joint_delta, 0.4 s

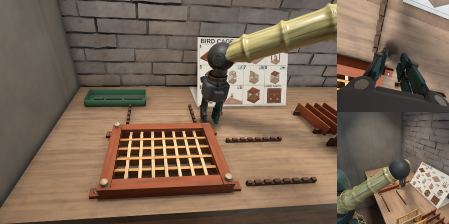R joints 134 30 42 106 -56 -62 59, 717 -138 38, 0 0 -100, -13 -99 0, 32. Torso joints 408. Camera 190 154 450, 80 -20 -57, -21 -98 4

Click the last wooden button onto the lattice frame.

R494498495502495510502500
